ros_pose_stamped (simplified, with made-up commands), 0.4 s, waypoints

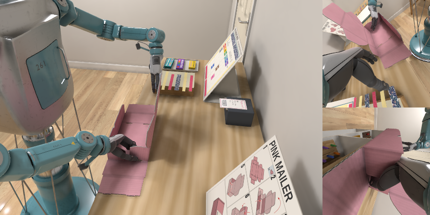R 453 -97 821, 77 6 -64, -7 100 2, 10, tips 15 32 123, 21 69 129, 4 45 124. L 453 299 905, -4 13 -99, -25 96 14, 80, tips 15 1 125, 21 -94 125, 4 -95 126. Base. Camera 647 -760 1489, -12 82 -56, 99 15 1
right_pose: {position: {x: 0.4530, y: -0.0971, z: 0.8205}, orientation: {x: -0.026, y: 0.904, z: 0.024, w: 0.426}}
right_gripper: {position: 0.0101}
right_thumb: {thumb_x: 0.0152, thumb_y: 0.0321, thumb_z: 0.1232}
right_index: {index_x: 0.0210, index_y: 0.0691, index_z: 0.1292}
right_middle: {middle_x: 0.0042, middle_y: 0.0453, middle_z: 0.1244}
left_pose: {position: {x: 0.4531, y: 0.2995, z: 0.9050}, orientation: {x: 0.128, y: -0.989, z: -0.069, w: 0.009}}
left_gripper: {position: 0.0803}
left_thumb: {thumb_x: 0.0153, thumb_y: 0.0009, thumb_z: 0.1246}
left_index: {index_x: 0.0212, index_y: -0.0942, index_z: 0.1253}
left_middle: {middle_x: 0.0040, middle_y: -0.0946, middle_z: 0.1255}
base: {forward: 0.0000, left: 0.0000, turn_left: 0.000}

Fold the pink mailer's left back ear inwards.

right_pose: {position: {x: 0.4496, y: -0.1006, z: 0.8063}, orientation: {x: -0.030, y: 0.906, z: 0.015, w: 0.423}}
right_gripper: {position: 0.0000}
right_thumb: {thumb_x: 0.0168, thumb_y: 0.0395, thumb_z: 0.1213}
right_index: {index_x: 0.0264, index_y: 0.0764, index_z: 0.1293}
right_middle: {middle_x: 0.0049, middle_y: 0.0402, middle_z: 0.1223}
left_pose: {position: {x: 0.4936, y: 0.3037, z: 0.9039}, orientation: {x: 0.129, y: -0.989, z: -0.072, w: 0.011}}
left_thumb: {thumb_x: 0.0155, thumb_y: 0.0009, thumb_z: 0.1246}
left_index: {index_x: 0.0211, index_y: -0.0944, index_z: 0.1253}
base: {forward: -0.0004, left: 0.0000, turn_left: 0.000}
